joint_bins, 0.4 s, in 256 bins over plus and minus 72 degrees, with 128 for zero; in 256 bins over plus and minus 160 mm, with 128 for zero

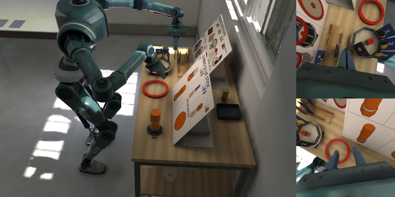R joints 65 60 -65 123 -110 73 23, 455 -181 160, 38 28 -88, 61 -79 1, 43. L joints 70 38 -69 78 -83 78 -56, 543 143 119, -1 -49 -87, -100 1 1, 2. Torso joints 388. Base. Camera 429 -1404 1087, -2 74 -67, 100 4 2

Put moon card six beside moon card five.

128 128 128 128 128 128 128 99 131 118 122 135 124 122 146 0 127 128 128 128
